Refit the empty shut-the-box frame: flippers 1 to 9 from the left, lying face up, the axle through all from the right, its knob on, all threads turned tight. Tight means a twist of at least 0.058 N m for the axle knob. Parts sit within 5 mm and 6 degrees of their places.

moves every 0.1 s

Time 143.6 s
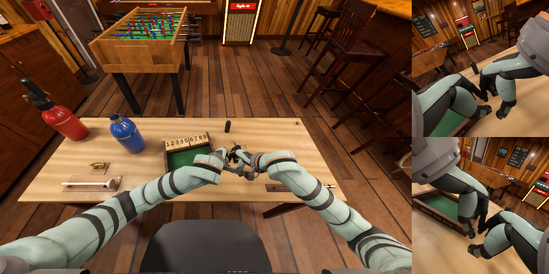C553 R525625308460591490474500597017t512519604i512561605m506537563e605609248 L521621310542591501502500400008t513476604i513448605m505464562e439615269 E500546

Ri503495500 B480440500
B480439499
Li500492501 B480440499
Ri503495500 Li500491502 B481442499
Ri503495500 B482447499
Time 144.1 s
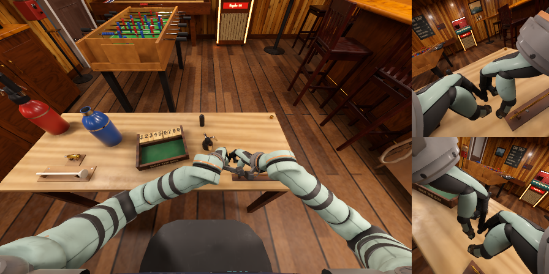C553 R524625309460591490474500597017t512519604i512561605m506537563e604609249 L521621310541591501502500400008t513476604i513447605m505463562e438615269 E500546

Ri503494500 B485454499
Li500491502 B487461500
B490470500
Ri503493499 Li500490501 B494481500
B497491500
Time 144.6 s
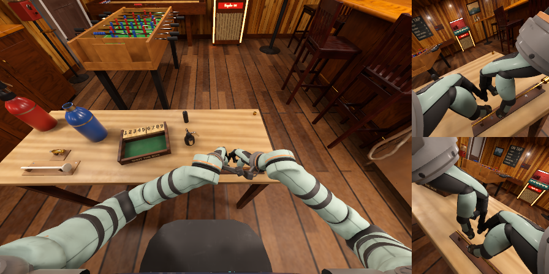C553 R524625309459591490475500597017t512519604i512561606m506537563e603610249 L520621311541591501502500400008t513476604i513447605m505463562e437615269 E500546

Li500489501
hold
hold
Li500488502
hold
